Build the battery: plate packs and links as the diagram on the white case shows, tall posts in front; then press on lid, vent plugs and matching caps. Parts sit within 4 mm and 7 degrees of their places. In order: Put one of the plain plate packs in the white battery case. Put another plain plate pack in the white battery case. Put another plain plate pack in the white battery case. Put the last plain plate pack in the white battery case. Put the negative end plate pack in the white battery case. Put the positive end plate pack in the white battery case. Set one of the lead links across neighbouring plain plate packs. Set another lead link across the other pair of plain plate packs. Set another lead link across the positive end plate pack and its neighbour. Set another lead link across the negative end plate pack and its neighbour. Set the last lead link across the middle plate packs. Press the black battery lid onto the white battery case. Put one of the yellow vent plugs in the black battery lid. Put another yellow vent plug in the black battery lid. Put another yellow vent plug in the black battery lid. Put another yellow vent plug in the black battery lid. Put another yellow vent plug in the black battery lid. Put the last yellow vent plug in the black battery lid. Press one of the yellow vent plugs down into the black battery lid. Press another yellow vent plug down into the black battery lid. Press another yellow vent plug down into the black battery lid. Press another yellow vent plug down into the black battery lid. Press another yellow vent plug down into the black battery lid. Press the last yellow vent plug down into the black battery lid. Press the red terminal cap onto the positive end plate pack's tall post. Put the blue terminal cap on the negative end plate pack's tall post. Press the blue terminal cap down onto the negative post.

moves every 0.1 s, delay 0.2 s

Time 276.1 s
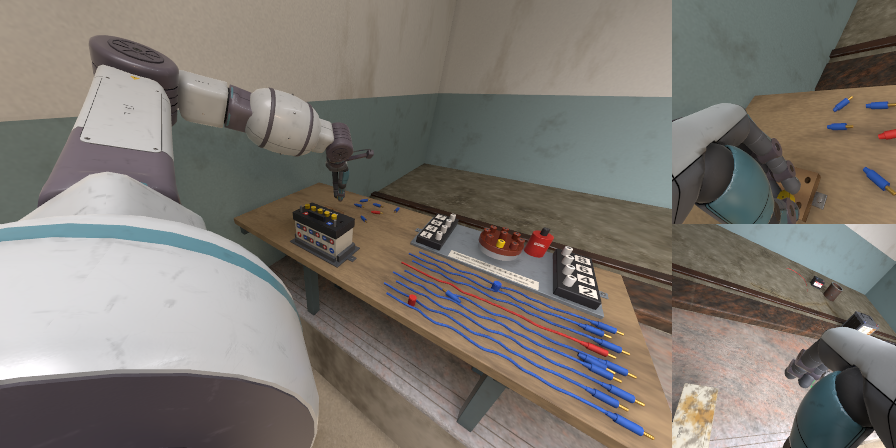C531 R667535232500600500594500533119t521486652i530630654m506630655e613551137 L503589449500600502520502402006t521456653i534432655m509428654e410500371 E570531

L501491463500483500500
L500493463500483500500
L500494462499482501500
L501496462499482501500
L501497462499483501500
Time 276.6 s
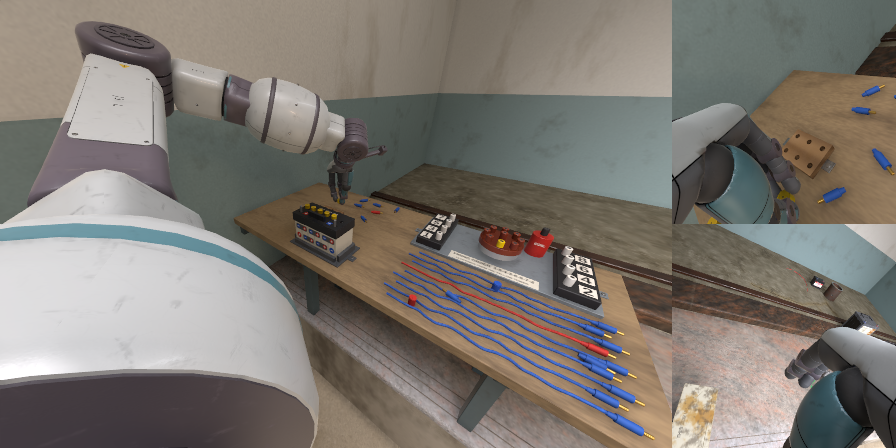C531 R667535232500600500594500533119t521486652i530630654m506630655e613551138 L503585430500600503549503413006t521456653i534432655m509428654e412496370 E570531

L501497462499483501500
L500498463499483501500
L500499468499485501500
L501500473499488501500e511499505
L501500480499491501500e512493502
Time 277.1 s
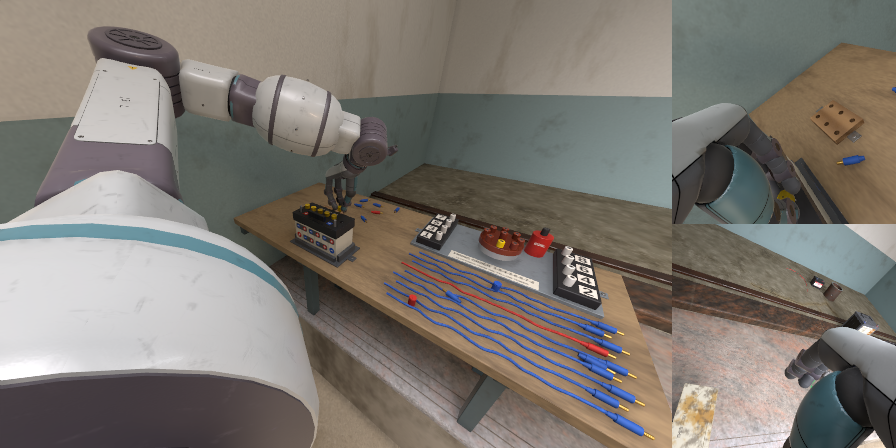C531 R667535232500600500594500533119t521486652i530630654m506630655e613551137 L503583413499600504569503428006t521456653i534432655m509428654e415498372 E570531

L501501486499493501500e510492501
L500501493e506495500
hold
hold
L500500500t501486496
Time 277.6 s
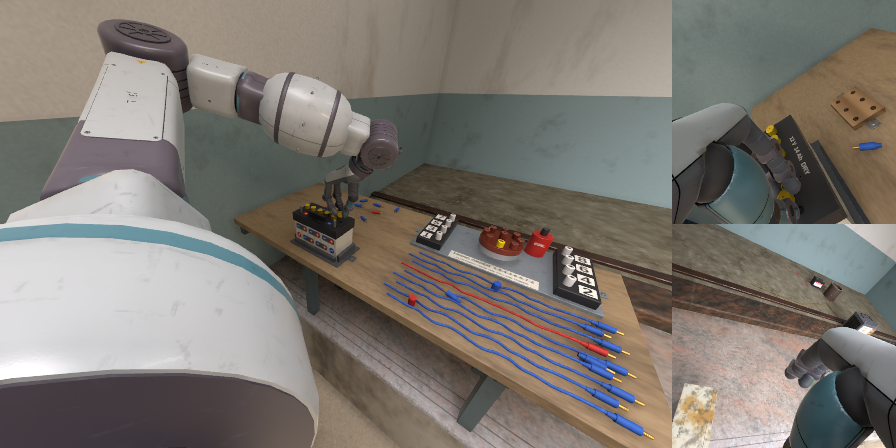C531 R667535232500600500594500533119t521486652i530630654m506630655e613551137 L503583407497600503576504435006t521456653i534432655m509428654e418495372 E570531

L501501500
L502503500e504497500
L503506501e507494500
L502508501e508493500
L501508500e507492499
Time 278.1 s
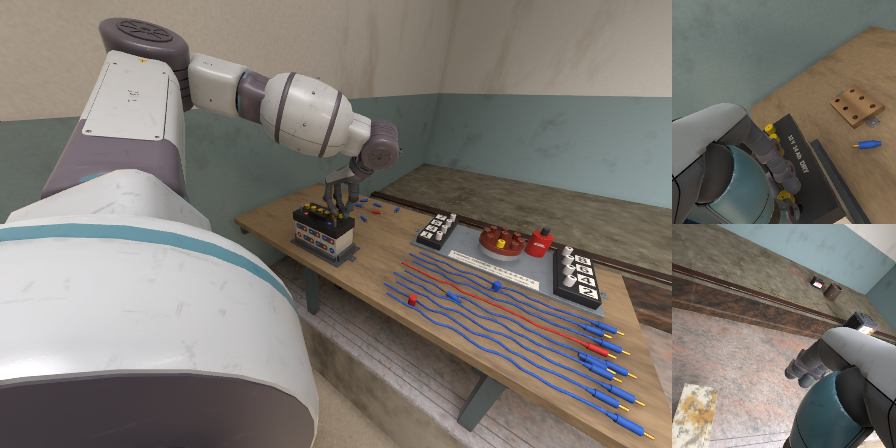C531 R667535232500600500594500533119t521486652i530630654m506630655e613551137 L504585407497600503576504435006t521456653i534432655m509428654e420494372 E570531

L501507500e505495500
L500506500e502500501
L500506500e501502501
L500505500
L500504501
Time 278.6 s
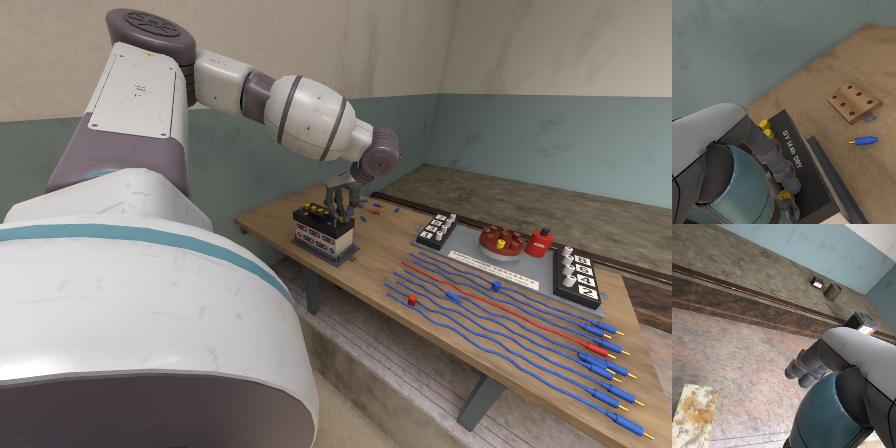C531 R667535232500600500594500533119t521486652i530630654m506630655e613551137 L504588407497600503576504435006t521457653i534432655m509429654e422492373 E570531

L500505501
L500505501499500499500
hold
hold
hold
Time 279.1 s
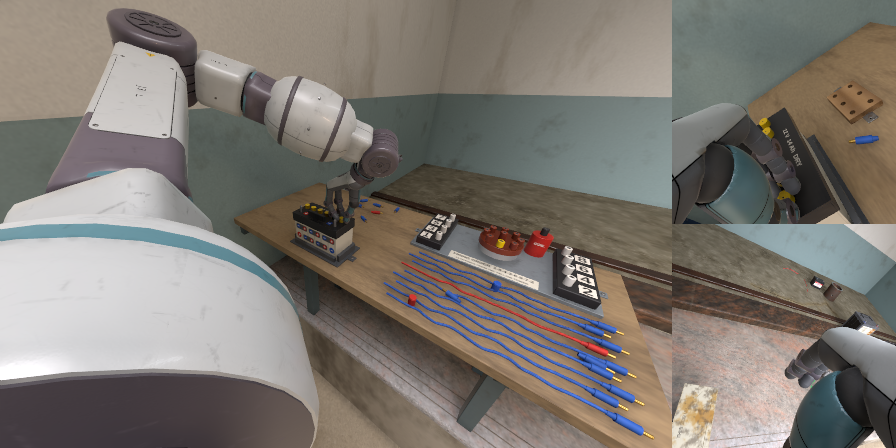C531 R667535232500600500594500533119t521486652i530630654m506630655e613551138 L504588407498600503577504436006t521457653i534432655m509429654e422492373 E570531

L500501501
L500497501
L500495501
L500493500
hold
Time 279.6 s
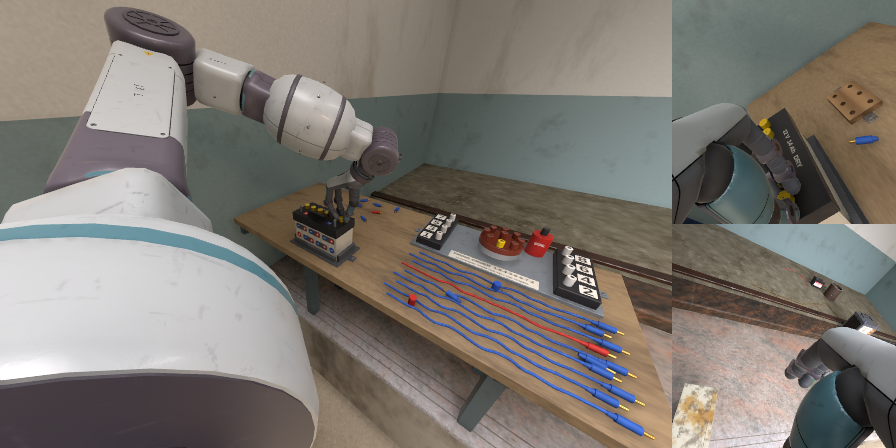C531 R667535232500600500594500533119t521486652i530630654m506630655e613551137 L504587407498600502576503436006t521457653i534432655m509428654e422491372 E570531

L500497500
hold
hold
L500501500
L500502500501500500500
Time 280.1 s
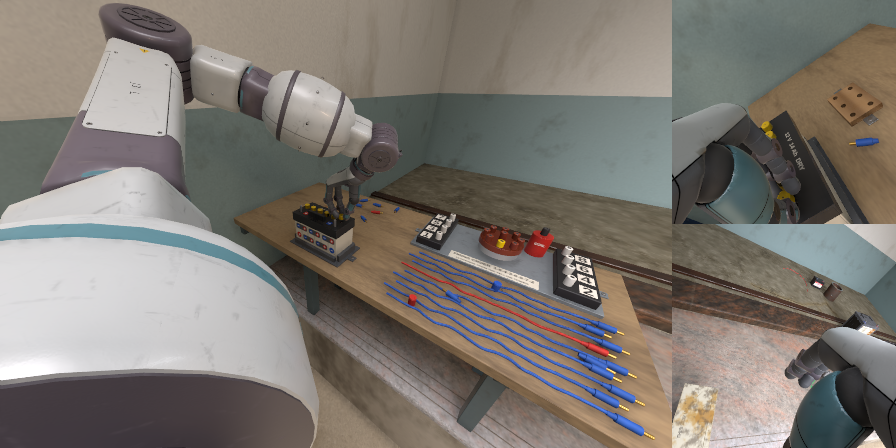C531 R667535232500600500594500533119t521486652i530630654m506630655e613551137 L504586407498600502576503436006t521457653i534432655m509428654e421491371 E570531

L500502500
L500503500
L500504500
L500505500
L500505500
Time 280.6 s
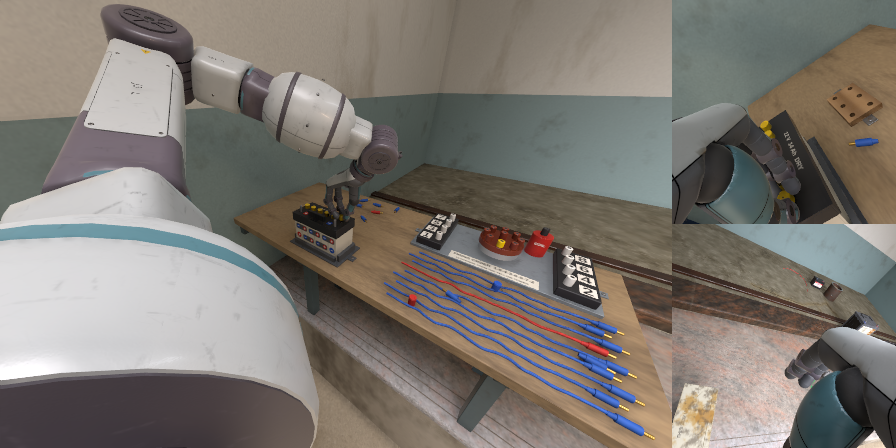C531 R667535232500600500594500533119t521486652i530630654m506630655e613551137 L504587407498600503576503436006t521457653i534432655m509428654e422491372 E570531

L500505500
L500505501
hold
hold
L500501501
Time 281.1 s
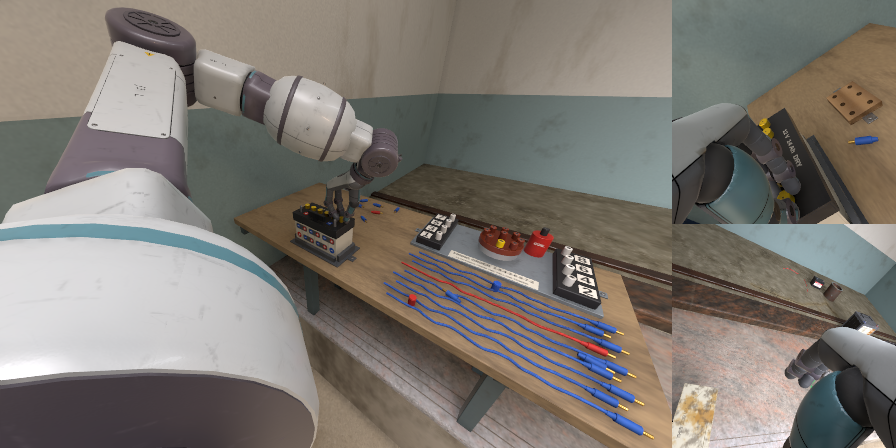C531 R667535232500600500594500533119t521486652i530630654m506630655e613551138 L504588407498600503576504436006t521457653i534432655m509429654e422492373 E570531

L500497501
L500494501
L500493501
L500495500
hold
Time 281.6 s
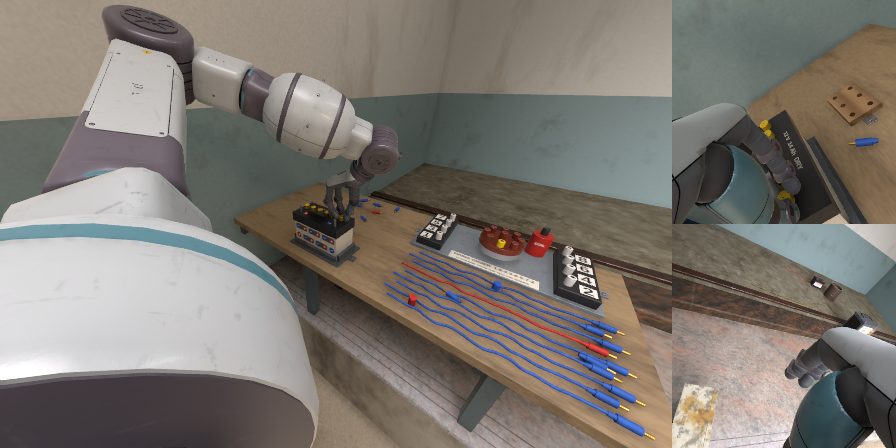C531 R667535232500600500594500533119t521486652i530630654m506630655e613551137 L504586407498600503576503436006t521457653i534432655m509428654e422491372 E570531

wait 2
L500501500
L499502500
L499503500
L500503500500500501500
L500504500
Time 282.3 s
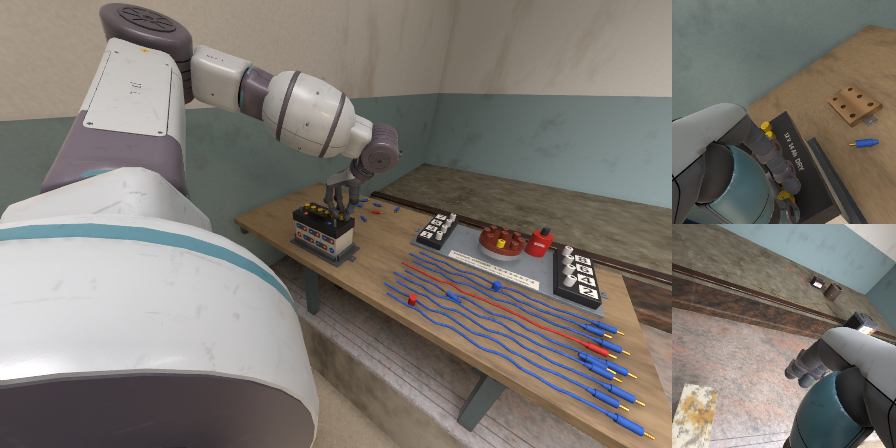C531 R667535232500600500594500533119t521486652i530630654m506630655e613551137 L504586407498600503576503436006t521457653i534432655m509428654e421491372 E570531

L500505500
L500505500
L500504500
L500505501
hold
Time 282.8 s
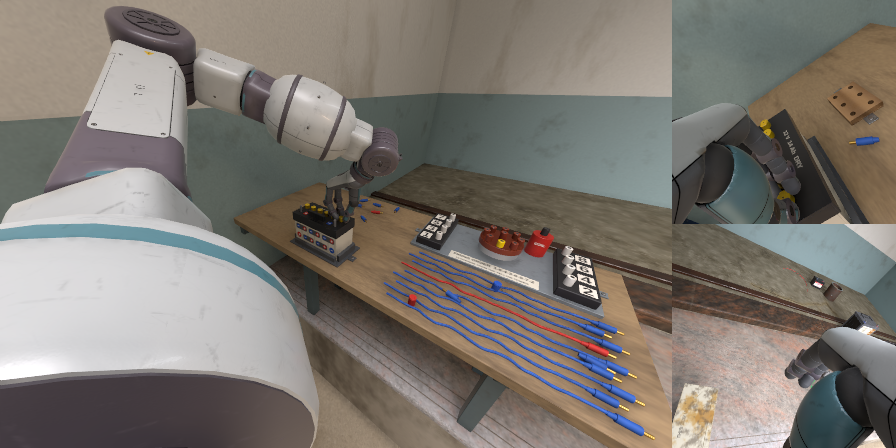C531 R667535232500600500594500533119t521486652i530630654m506630655e613551138 L504588407497600503576504436006t521457653i534432655m509429654e422492373 E570531

Li498507497m500505498
hold
hold
L500501501
L500498501
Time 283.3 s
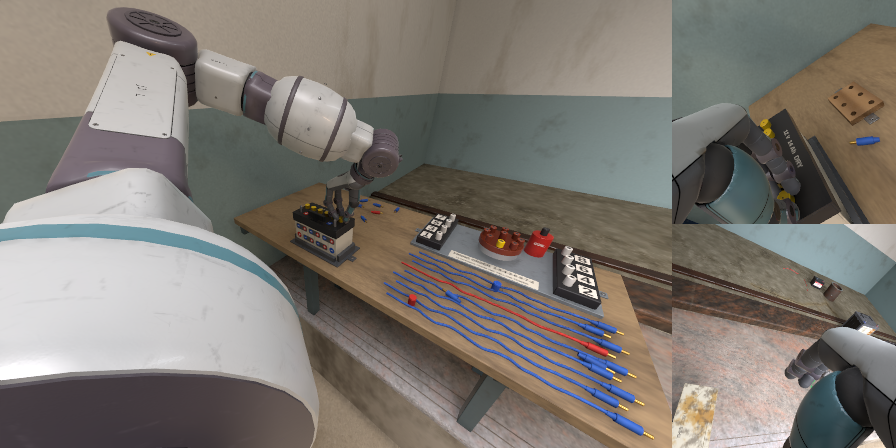C531 R667535232500600500594500533119t521486652i530630654m506630655e613551138 L504588407497600503576505436006t521457653i533433654m509429654e423492373 E570531

L501498501
hold
L501501500
L500502499t501490497i499504499m500505499
L500503500
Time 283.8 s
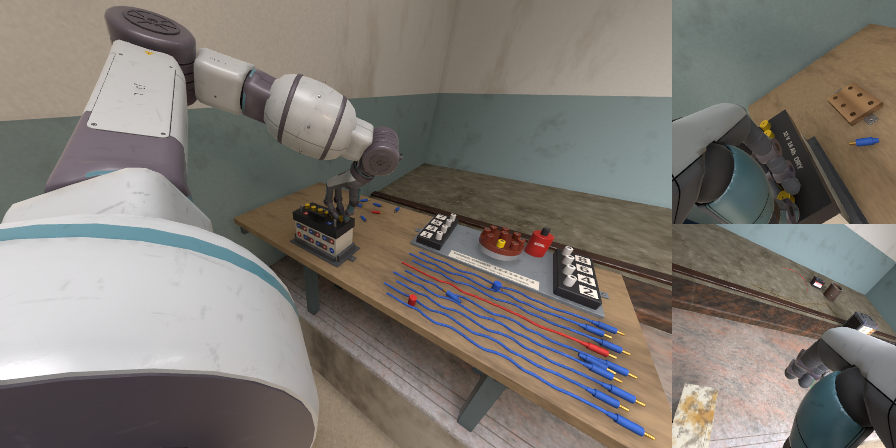C531 R667535232500600500594500533119t521486652i530630654m506630655e613551137 L504587407497600503576504436006t521457653i533433654m509428654e422492372 E570531

L500504500
L500505501t502488496i499505498
L500505501t502486496i499506498m499505498
Lt502484495i499506497m499506497
hold
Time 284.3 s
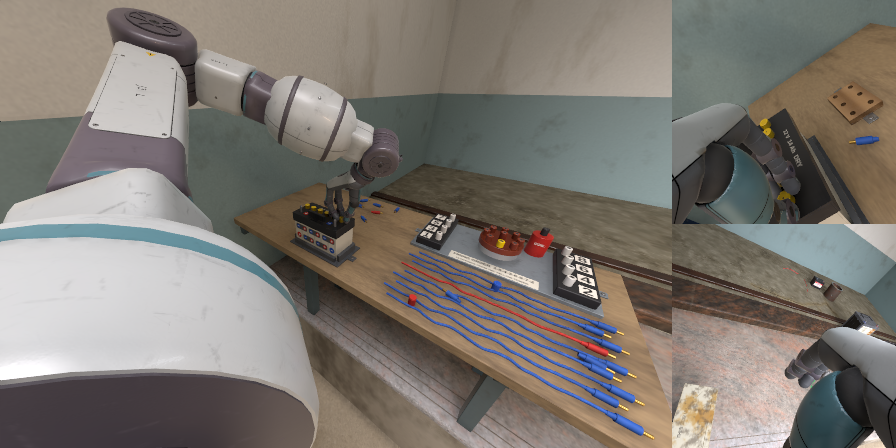C531 R667535232500600500594500533119t521486652i530630654m506630655e613551138 L504588407497600503576504436006t521457653i533433654m509429655e423492373 E570531

L500504501m500505498
hold
hold
hold
L501503502
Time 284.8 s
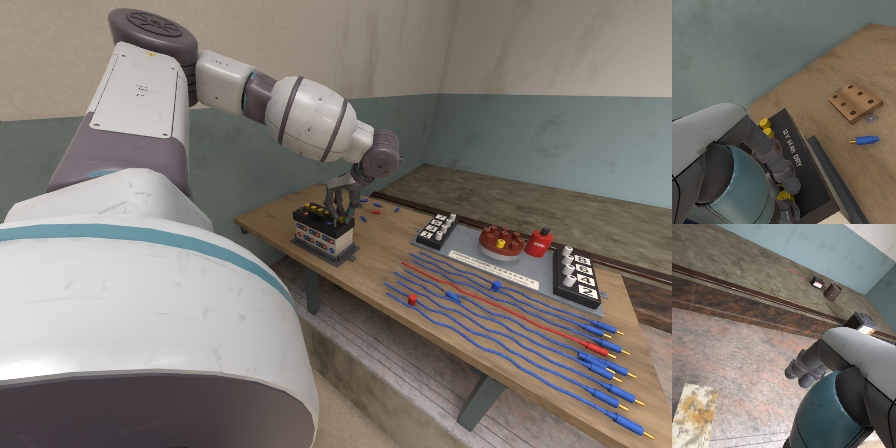C531 R667535232500600500594500533119t521486652i530630654m506630655e613551138 L504588407497600503576505436006t521457653i534433654m509429654e423492373 E570531

hold
hold
L501503501
hold
L500504502
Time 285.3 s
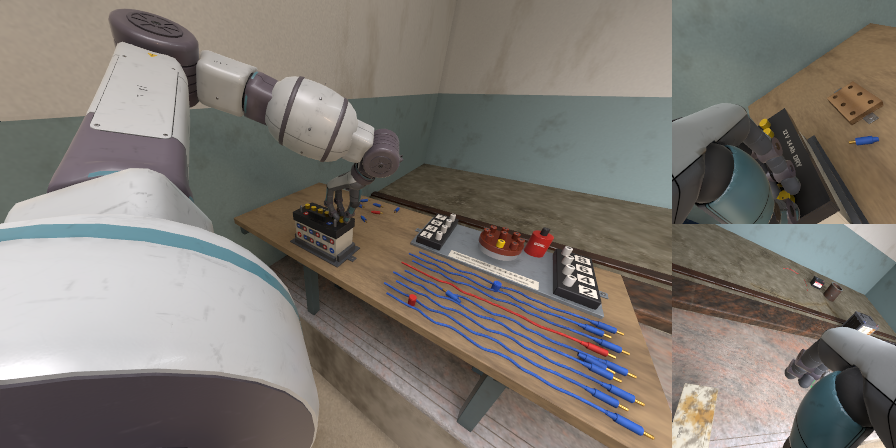C531 R667535232500600500594500533119t521486652i530630654m506630655e613551138 L504588407497600503576505436006t521457653i534433654m509429654e423492373 E570531

hold
hold
hold
hold
hold
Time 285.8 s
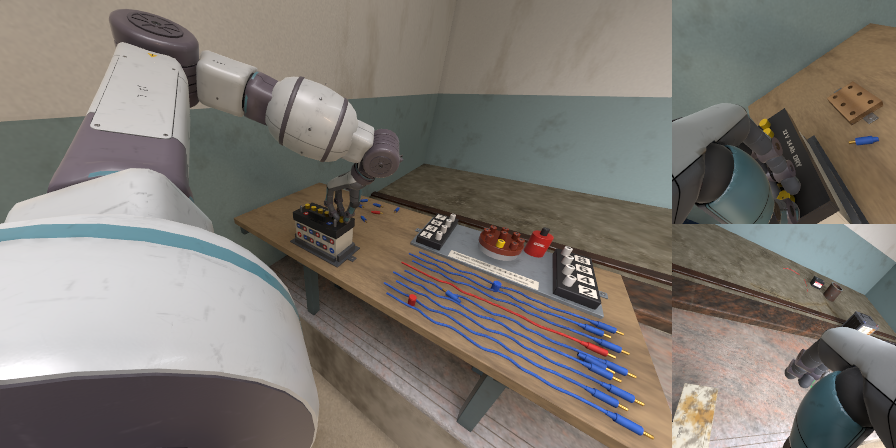C531 R667535232500600500594500533119t521486652i530630654m506630655e613551138 L504588407497600503576505436006t521457653i534433654m509429654e423492373 E570531

Lt500492498i499503499m500502499
Lt499500500i500501500m500501500
Lt500501500i500499500m500499500
L500504501
Lt500500499i500498500m500498501
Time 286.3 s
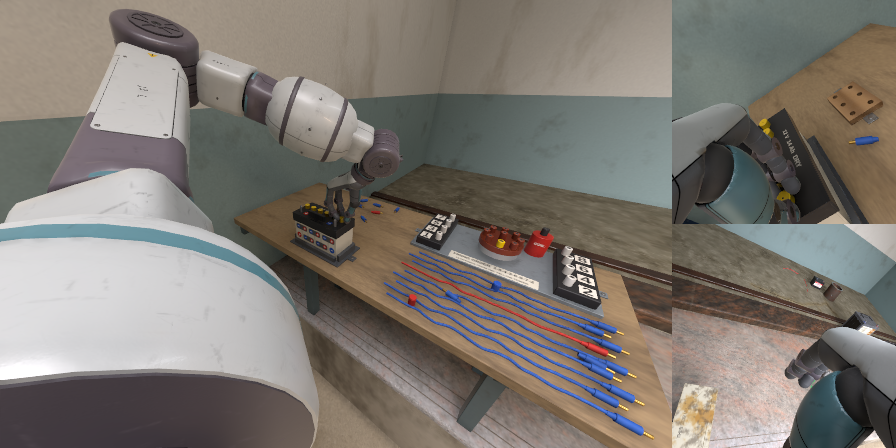C531 R667535232500600500594500533119t521486652i530630654m506630655e613551138 L504588407497600503576505436008t521459654i534432654m508429654e423492373 E570531

Li500498500m500497501
Lt500503500i500496500m500494501
Lt500503500m500493501
Lm501492502
Lt501500500m501492502
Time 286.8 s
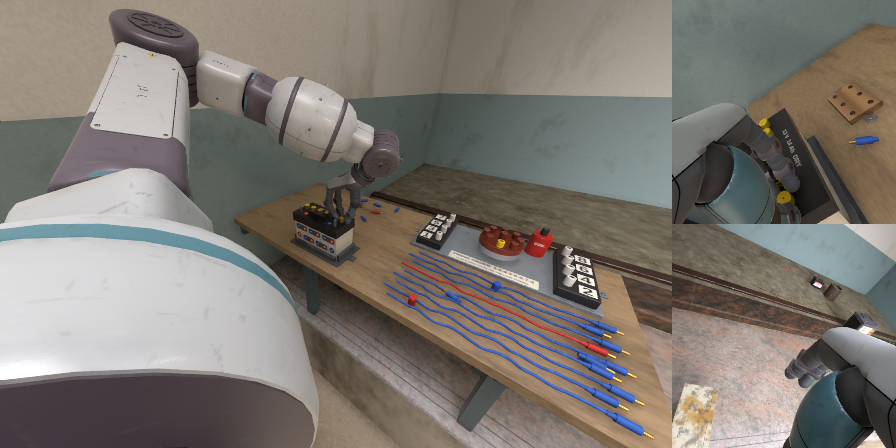C531 R667535232500600500594500533119t521486652i530630654m506630655e613551138 L504588407497600503576505436013t521462653i534428654m508428652e423492373 E570531

L500503501t500499500m501492503
L501502501m501492503
L501497501
L500489502m501493503
L499486503
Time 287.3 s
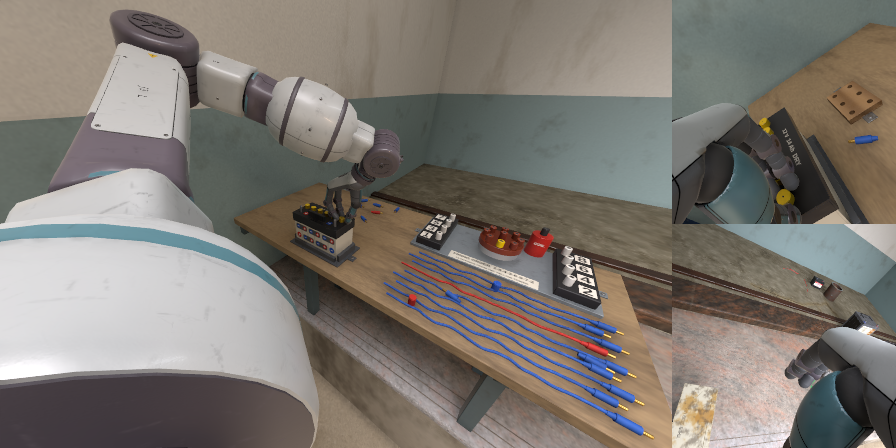C531 R667535232500600500594500533119t521486652i530630654m506630655e613551138 L505587407497600503576504436016t521462653i534427654m509423654e423492373 E570531

L498491501
L499497500i500498500m500502500
Lt500499500i500497500m499504499
hold
L499498501500501500500t500503500i500494501m500499499
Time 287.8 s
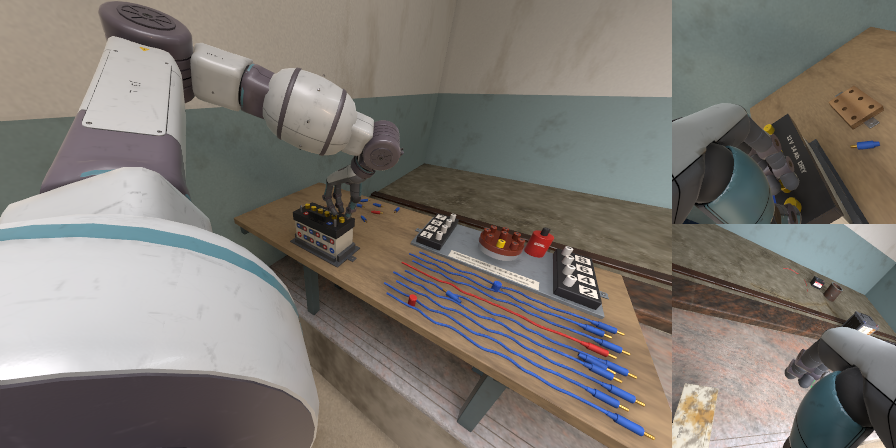C531 R667535232500600500594500533119t521486652i530630654m506630655e613551137 L504584408497600503576504436018t521461653i534426654m509421655e422490371 E570531

L496494504500503500500t500507500i500492501m500494500
L492491508501505501500t500510500i500489500m500490500
L489491511502507502500t500511500i500489500m500489500
L486493515503510503500t500511500i500489500m500489500
L483494519503512503500t500511500i500489500m500489500
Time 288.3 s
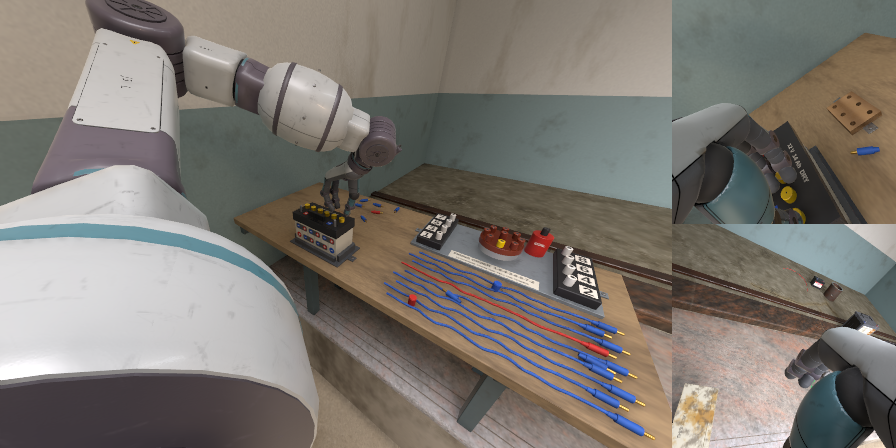C531 R667535232500600500594500533119t521486652i530630654m506630655e613551137 L502581410496600504572506431036t521470653i534414654m509413655e419487368 E570531

L481495521504513503500t500512500i500489500m500489500
L480495521504514503500t500512500i500488500m500489500
L480496521504514503500t500512500i500488500m500489500
L480497521504514502500t500511500i500489500m500490500
L481498522505513502500
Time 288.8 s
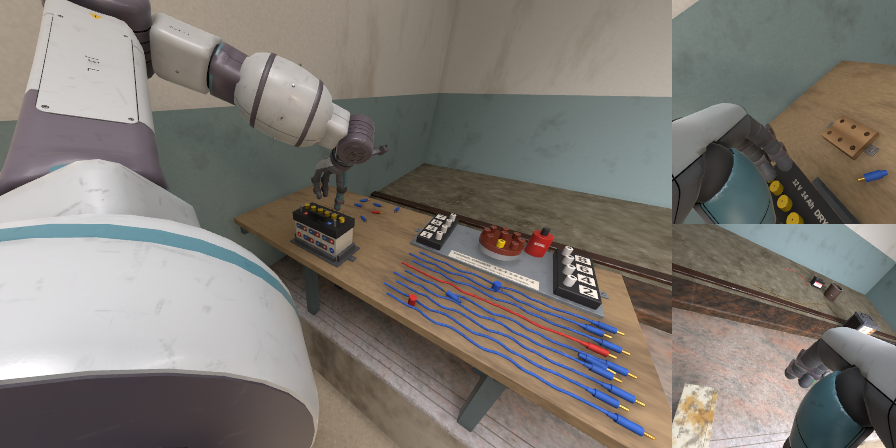C531 R667535232500600500594500533119t521486652i530630654m506630655e613551137 L491579422492599512551514415075t521489653i534394655m509394655e412480360 E570531

L480498521505514502500i500497500
L480499521505514502500
L480498521505514501500
L480499522505513501500
L479498522506513501500
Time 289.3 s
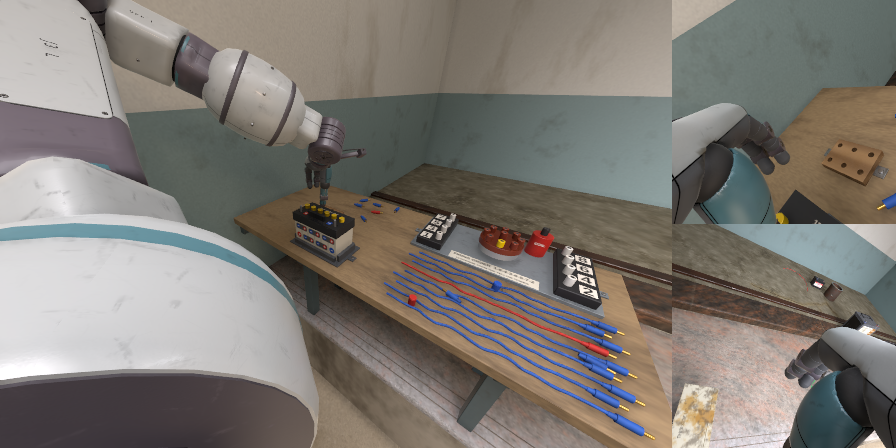C531 R667535232500600500594500533119t521486652i530630654m506630655e613551137 L482578433493598520531522407085t521495653i534389655m509390655e403476351 E570531

L481500519505513501500
L484500516504511500500
L488500513503508500500
L491500510503506500500
L494499506502504500500
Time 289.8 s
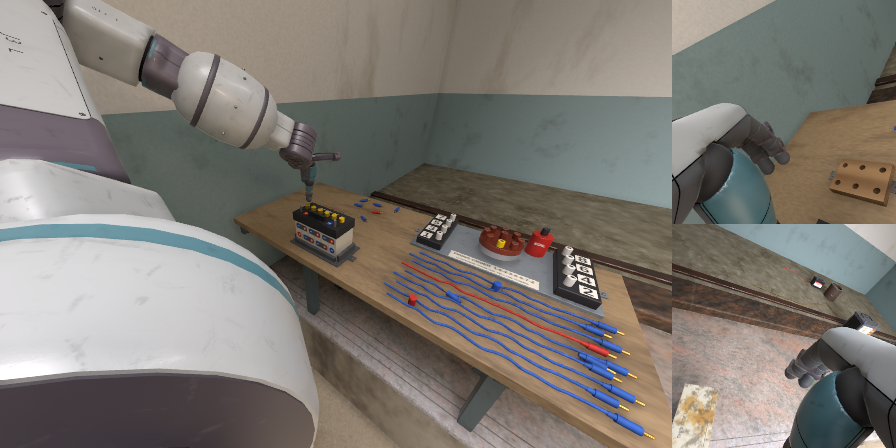C531 R667535232500600500594500533119t521486652i530630654m506630655e613551137 L473578443496596529510529405085t521495653i534389655m509390655e396475345 E570531

L497500502
hold
hold
hold
L500503500
L500506500500499499500
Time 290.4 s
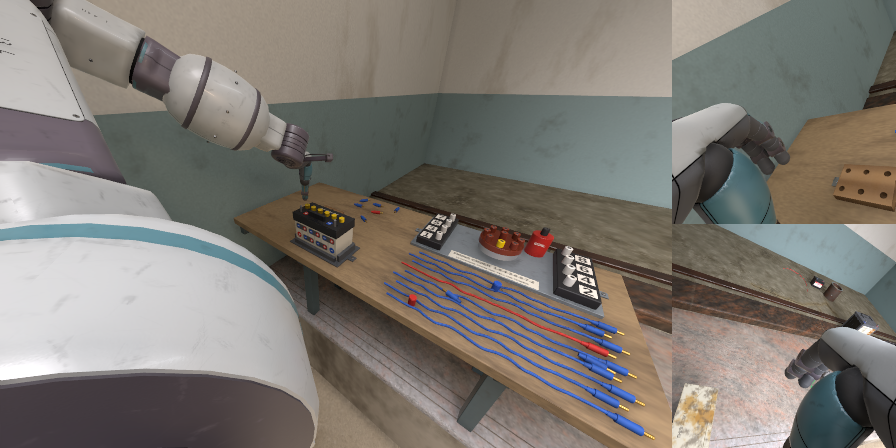C531 R667535232500600500594500533119t521486652i530630654m506630655e613551137 L472577444497595530508531405085t521495653i534389655m509390655e394476343 E570531

L500509500
L500510500
L500512500
L500514500
L500517500
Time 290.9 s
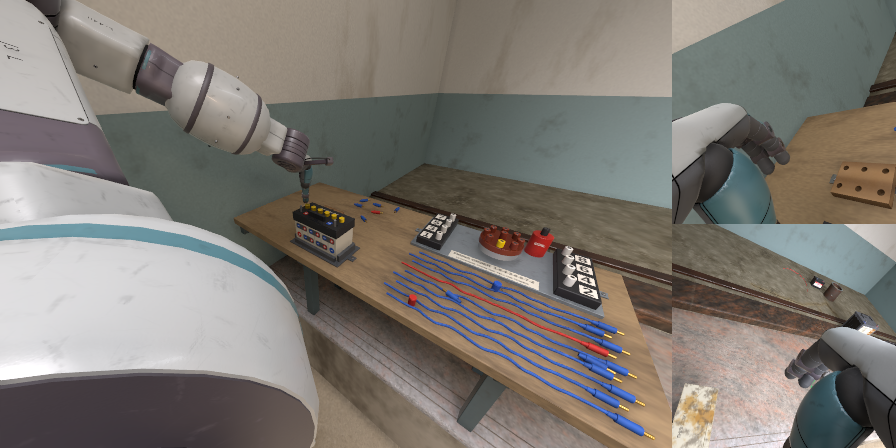C531 R667535232500600500594500533119t521486652i530630654m506630655e613551137 L472581444498595530509530405085t521495653i534389655m509390655e394478345 E570531

L500521501
L500523503t501504500
L500525504t501506500
Lt502508500
Lt502509500
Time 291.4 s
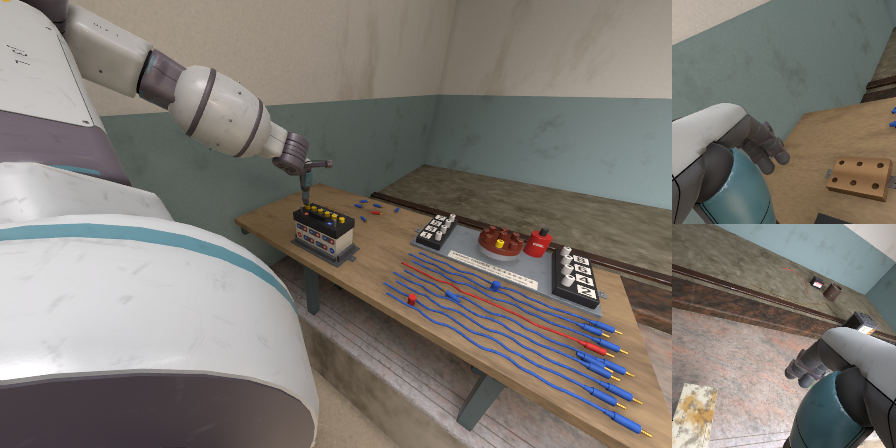C531 R667535232500600501594500533119t521486652i530630654m506630655e613551139 L472583444499596527509527404079t520489653i534389655m509390655e394479348 E570531

Lt503511501
Lt503512501
L499522504t503513501
L499514504505500502500t504514500
L499505504t504515499
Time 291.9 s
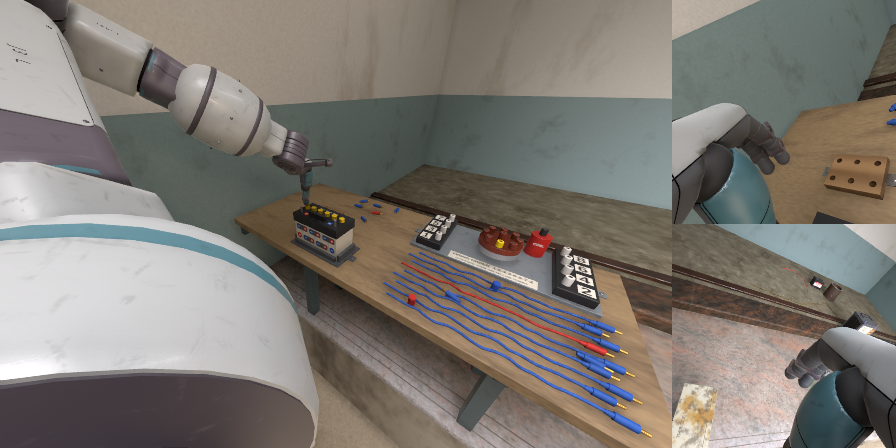C531 R667535232500600501594500533119t521486652i530630654m506630655e613551139 L473583444499596526509526404079t520489654i534389655m509390655e395478347 E570531

L500497503t503516499e500498499
L502490500
L506487494t502509499
L511489490t499495500
L514497489t498491500
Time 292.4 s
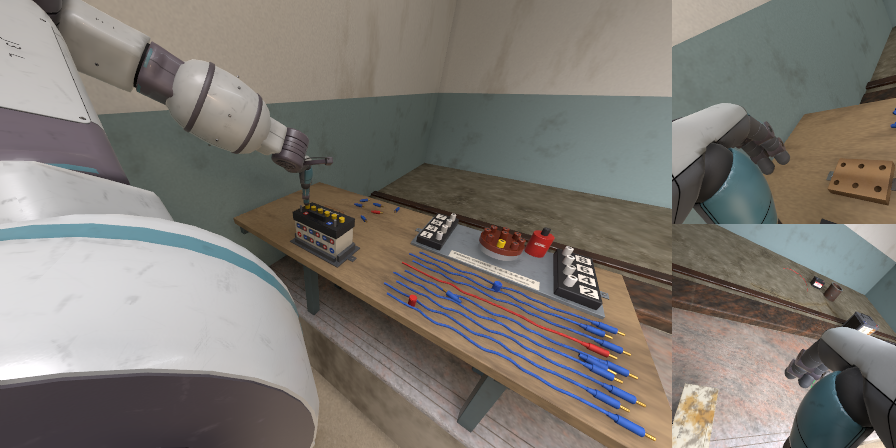C531 R667535232500600500594500533119t521486652i530630654m506630655e613551137 L473580443498596529508529405095t523504653i534389655m509390655e395476344 E570531

L514505490t498491500
L509510494
L503510498
L500512500
L500514500
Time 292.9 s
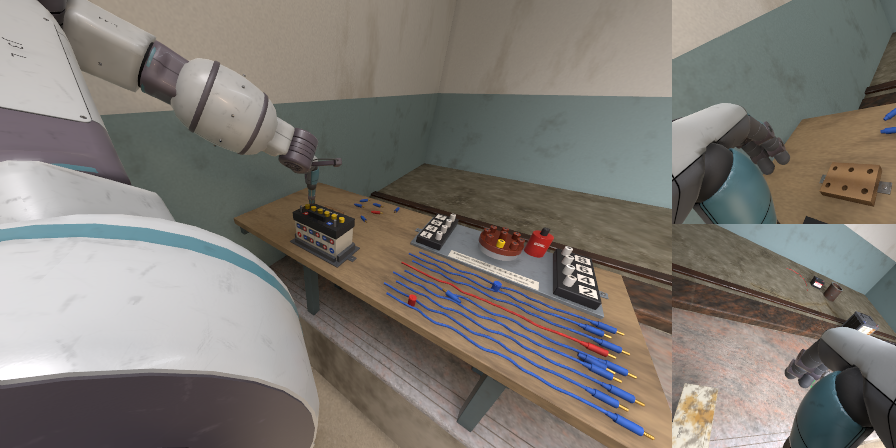C531 R667535232500600500594500533119t521486652i530630654m506630655e613551137 L478580439498595531508531405086t522496653i534389655m509390655e396478347 E570531

L500518500
L500522501
L499523503t500503501
L498524505t501506501
L498524505t501508501
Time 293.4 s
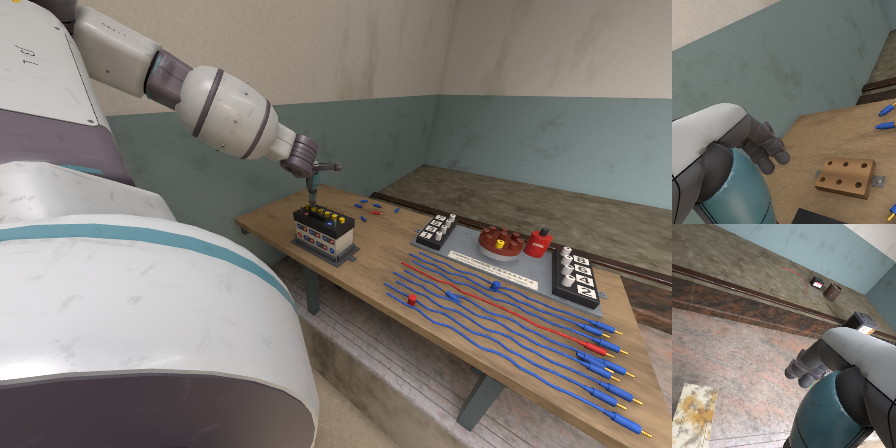C531 R667535232500600501594500533119t521486652i530630654m506630655e613551139 L479583439499596529508529405080t520490652i534389655m509390655e396479349 E570531

Lt501510501
Lt501511501
Lt501513500
L498523505t502514500
L498515505t502515499
